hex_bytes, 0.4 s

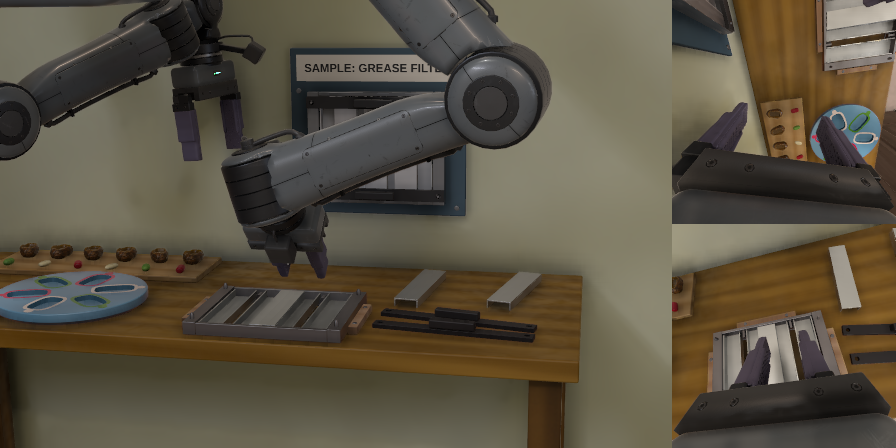R -51 388 1439, 18 71 68, 97 0 -26, 40. L -186 260 1648, 10 99 -3, -51 3 -86, 94. Camera 460, 0 23 97, 100 2 0

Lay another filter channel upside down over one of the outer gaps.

9A3BFD99276F81388B824800800800800800800000
